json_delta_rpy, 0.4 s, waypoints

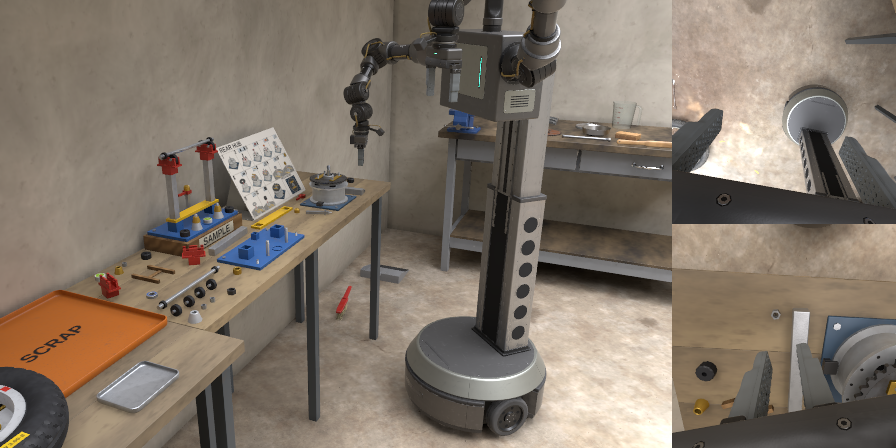R 317 -475 136, 0 0 -100, 48 88 0, 25. L 447 374 541, 0 0 -100, 0 -100 0, 110. Base. Camera 1288 1806 785, -33 -88 -35, -94 35 0

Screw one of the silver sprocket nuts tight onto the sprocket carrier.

{"right": {"position": {"x": -16.7, "y": -4.2, "z": -86.9}, "rotation": {"roll": 0.0, "pitch": 0.0, "yaw": 1.3}}, "left": {"position": {"x": 1.4, "y": -0.3, "z": -0.5}, "rotation": {"roll": 0.0, "pitch": 0.1, "yaw": 0.0}}, "base": {"forward": -0.2, "left": 0.0, "turn_left": 0.0}}
